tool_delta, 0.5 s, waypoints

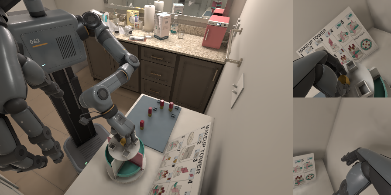R -143 191 152, 15 97 18, 24 14 -96, 96, tips 17 -13 122, 29 106 123, 6 107 125, -18 107 121. L -80 561 341, -1 100 -1, -91 -1 42, 20, tips 17 -27 123, 25 -63 124, 6 -63 125, -13 -40 65. Camera 769, 2 68 74, 100 -3 0

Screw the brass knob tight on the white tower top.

R501499500500500500500 L498502500499499621483t503466486i499515495m500517492r500500494
